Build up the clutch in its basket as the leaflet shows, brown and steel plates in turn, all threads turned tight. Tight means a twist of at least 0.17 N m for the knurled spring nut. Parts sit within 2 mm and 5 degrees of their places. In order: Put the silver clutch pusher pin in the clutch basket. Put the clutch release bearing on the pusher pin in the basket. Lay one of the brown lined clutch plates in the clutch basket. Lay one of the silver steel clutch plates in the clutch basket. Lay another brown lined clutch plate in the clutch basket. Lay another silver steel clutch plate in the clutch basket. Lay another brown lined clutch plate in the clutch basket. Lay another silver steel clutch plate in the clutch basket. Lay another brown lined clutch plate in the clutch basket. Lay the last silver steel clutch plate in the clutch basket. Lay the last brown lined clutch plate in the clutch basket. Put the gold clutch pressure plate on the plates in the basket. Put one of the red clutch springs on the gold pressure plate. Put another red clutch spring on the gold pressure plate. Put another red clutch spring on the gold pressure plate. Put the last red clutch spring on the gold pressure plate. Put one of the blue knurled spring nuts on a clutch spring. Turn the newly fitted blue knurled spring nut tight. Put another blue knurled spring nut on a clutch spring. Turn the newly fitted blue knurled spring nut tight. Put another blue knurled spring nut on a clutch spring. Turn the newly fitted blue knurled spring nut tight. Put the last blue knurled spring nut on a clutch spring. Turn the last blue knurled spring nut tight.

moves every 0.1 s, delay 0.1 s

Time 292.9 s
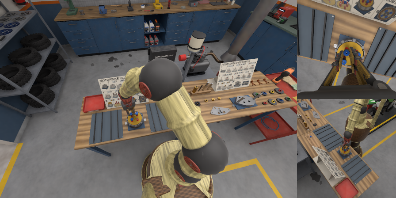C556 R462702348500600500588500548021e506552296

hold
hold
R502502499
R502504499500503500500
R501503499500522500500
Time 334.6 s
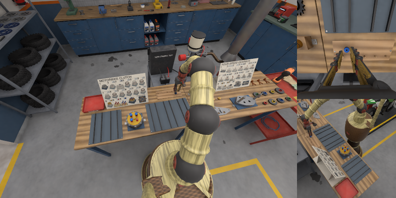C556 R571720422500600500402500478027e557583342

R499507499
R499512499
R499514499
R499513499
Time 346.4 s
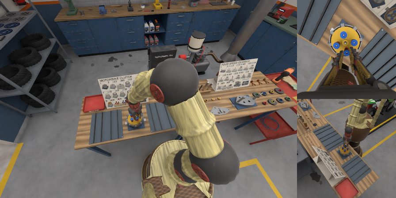C556 R475703339500600500565500576021e513548291

R502500499500500500510
R502500499500500500506
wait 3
R501498499
R501496499500495500500
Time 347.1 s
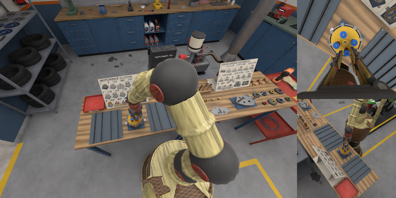C556 R476703339500600500565500576027e513548291

R501493499500486500500
R501492499500471500500
R501494499500455500500
R501496500500445500500
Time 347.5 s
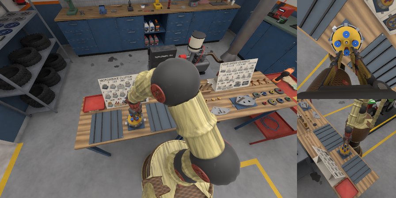C556 R476702339500600500548500587027e514547290

R501498500500442500500
R501498500500441500500
R501498499500441500500
R501498499500441500500
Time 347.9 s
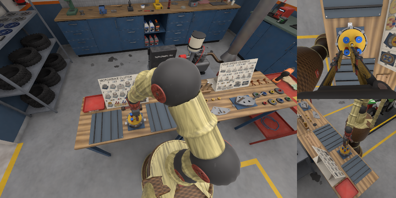C556 R475701339500600500470500595027e514547290

R502498499500441500500
R502499500501441500500
R502499500501441500500
R501499499500441500500
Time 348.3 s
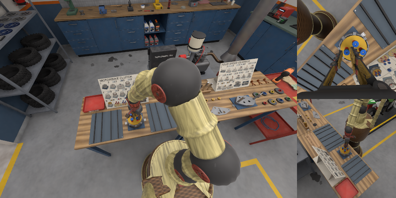C556 R476701339500600500409500541027e514547290

R501498499500441500500
R501498500500441500500
R501498500500440500500
R501498500501440500500
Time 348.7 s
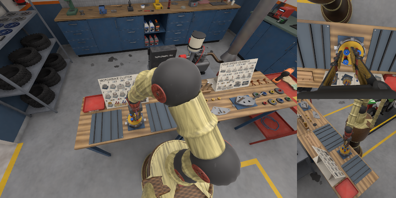C556 R476701339500600500409500459027e514547290

R501498499501441500500
R501499499500441500500
R501499499500441500500
R501499499501441500500
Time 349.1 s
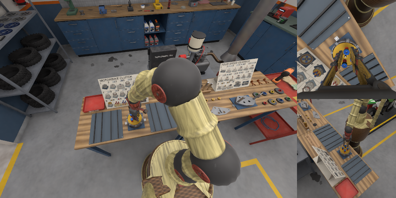C556 R475701339500600500470500405027e514547290

R501498499501441500500
R501498499501441500500
R501498499500441500500
R501499499500441500500
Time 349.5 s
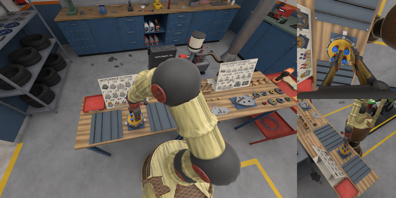C556 R475701339500600500552500414027e514547290

R501499499501441500500
R502500499501448500500
R502502499500461500500
R501504499500477500500
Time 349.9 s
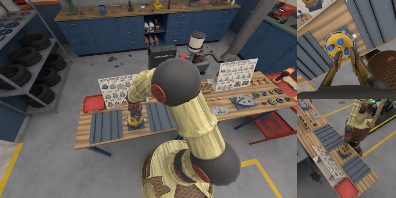C556 R475701339500600500598500478027e514547290

R501502499500490500500
hold
hold
hold
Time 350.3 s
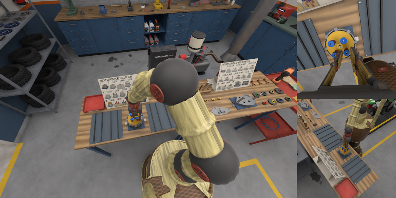C556 R475703339500600499600500500027e513548291

R501498499500500500485
hold
hold
hold
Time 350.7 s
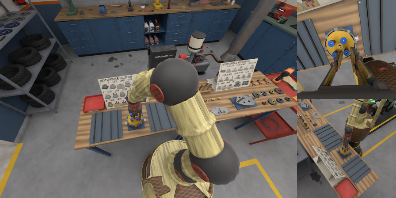C556 R475703339500600499600500500027e513548291

hold
hold
hold
hold
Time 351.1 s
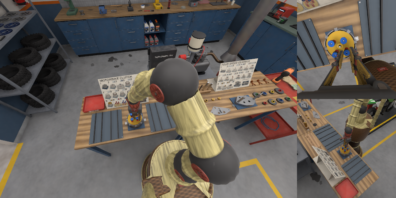C556 R475703339500600499600500500021e513548291

hold
hold
R501499499500513500500
R501499500500535500500
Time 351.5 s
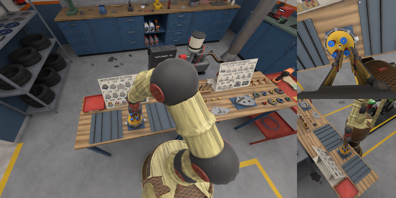C556 R475703339500600499600500498021e513548291

R502499500500552500500
R502499500500557500500
R502499499500558500500
R502499499500558500500
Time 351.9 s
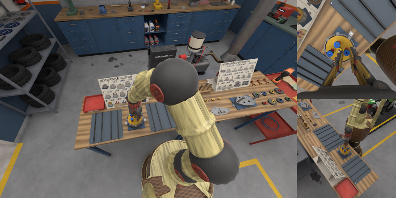C556 R475703339500600500574500433021e513548291

R502499499500559500500
R502499499500559500500
R502499499500558500500
R502499499500558501500
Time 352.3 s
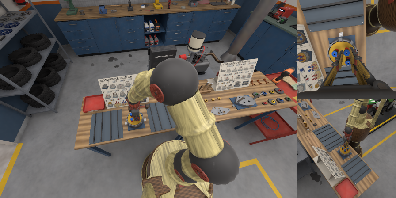C556 R475703339500600500500500400021e513548291

R502499499500558501500
R502499499500559500500
R502499498499559500500
R502499498499558500500
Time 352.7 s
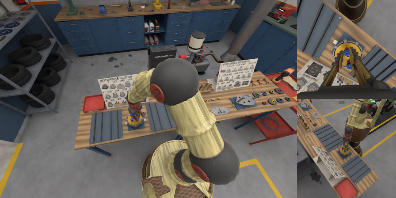C556 R476703339500600500426500433021e513548291

R501499498500558501500
R501499498500558501500
R501499498500559501500
R501499499499559501500
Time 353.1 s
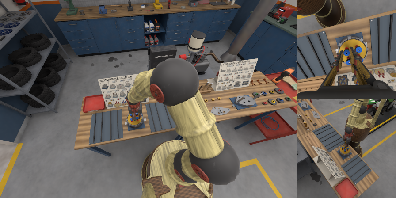C556 R475703339500600500400500509021e513548291

R501499499499558501500
R501499499500558501500
R501499499500558501500
R501499499500558501500
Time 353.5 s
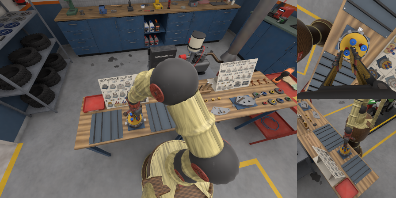C556 R476703339500600500440501580021e513548291

R501499499500559500500
R501499499500559500500
R501499499500558500500
R501499499500558500500
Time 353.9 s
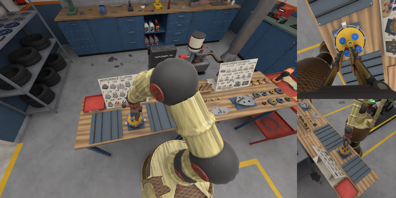C556 R476703339500600500519500598021e513548291

R501499499500546500500
R501499499500524500500
hold
hold
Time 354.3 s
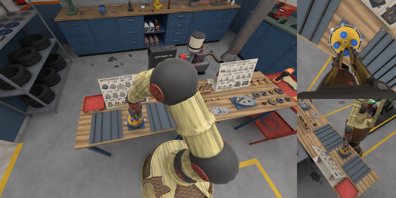C556 R475703339500600500566500575021e513548291

hold
R501499499500500500510
R501499499500500500506
hold
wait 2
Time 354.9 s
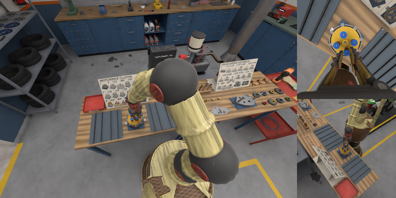C556 R475703339500600500566500575026e513548291

hold
R501496500500495500500
R501493500500486500500
R501492499501471500500
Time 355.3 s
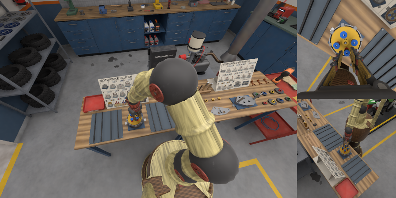C556 R475703339500600499564500577027e513548291

R502494499501455500500
R502497499500445500500
R501498500500441500500
R501499500500441500500
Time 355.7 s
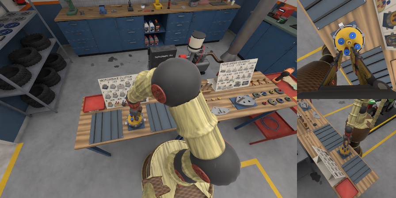C556 R475701339500600500512500599027e514547290

R501498499500441500500
R502498499500441500500
R502498499500441500500
R502499499500441500500
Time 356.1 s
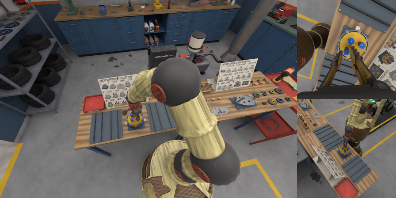C556 R475701339500600500434500575027e514547290

R501499500500441500500
R501498500500441500500
R501498500501441500500
R501498499501441500500
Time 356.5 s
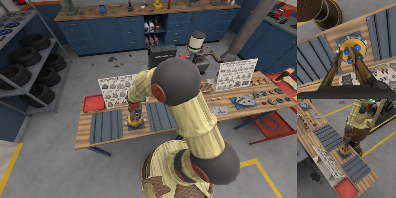C556 R475701339500600500400500500027e514547290

R501499499500441500500
R501498499500441500500
R501499500500440500500
R502498499501440500500
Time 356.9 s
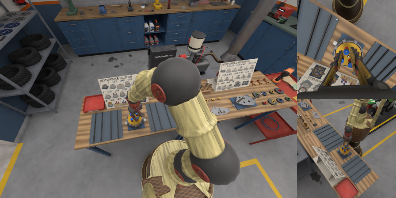C556 R475701339500600500433499426027e514547290

R502498499501441500500
R501498499501441500500
R500499499500441500500
R501499499500441500500
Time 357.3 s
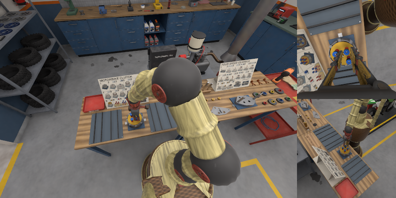C556 R475701339500600500512500401027e514547290

R501498499501441500500
R501498499501441500500
R501498499501441500500
R501501499500448500500
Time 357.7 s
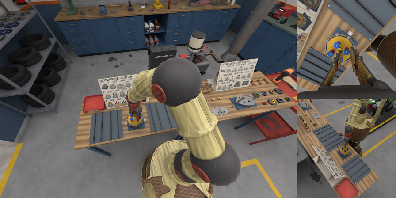C556 R475701339500600500582500443027e514547290

R501504499500461500500
R501505499500477500500
R501502499500490500500
hold
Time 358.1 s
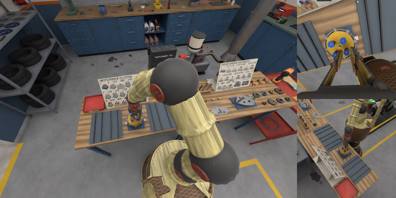C556 R475703339500600499600500497027e513548291

R502498499
hold
R501498499501500500485
hold
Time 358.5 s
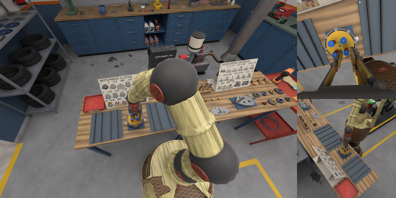C556 R475703339500600499600500499027e513548291

R501499499
hold
hold
hold
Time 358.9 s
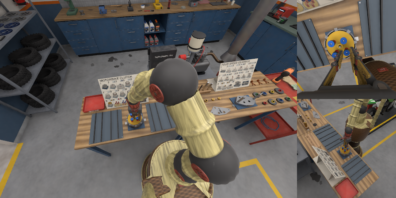C556 R475703339500600500600500500022e513548291

hold
hold
hold
hold
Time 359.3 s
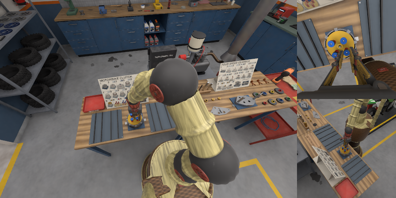C556 R475703339500600500600500500021e513548291

R501498499500513500500
R501498500500535500500
R501498500499552501500
R502498500500557501500
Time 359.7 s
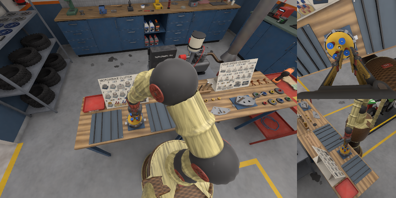C556 R475703339500600500598500478021e513548291

R502498499500558500500
R502498499500558500500
R502498499500559500500
R502498499500559500500
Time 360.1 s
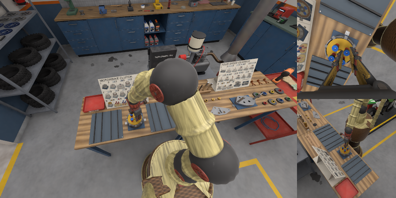C556 R475703339500600500550500413021e513548291

R502498499500558501500
R502498499500558501500
R501498499499558501500
R501498499499559500500
